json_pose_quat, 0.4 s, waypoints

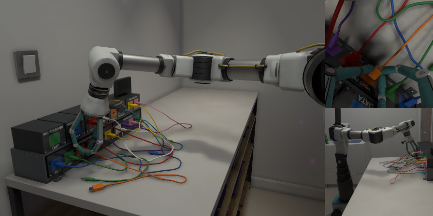R 730 -86 49, 33 -3 -94, -13 99 -8, 13, tips 0 -17 198, 9 6 197, -4 10 197. Base. Camera 199 549 393, 37 -89 -25, -93 -38 -1
{"arm": {"position": [0.730, -0.086, 0.049], "rotation": [0.167, -0.072, 0.983, -0.029], "gripper": 0.013, "thumb": [0.000, -0.017, 0.198], "index": [0.009, 0.006, 0.197], "middle": [-0.004, 0.010, 0.197]}, "base": [0.000, 0.000, 0.000]}

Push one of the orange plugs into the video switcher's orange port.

{"arm": {"position": [0.744, -0.086, 0.050], "rotation": [0.168, -0.051, 0.984, -0.035], "gripper": 0.010, "thumb": [0.000, 0.004, 0.191], "index": [-0.012, -0.007, 0.188], "middle": [0.014, -0.008, 0.187]}}
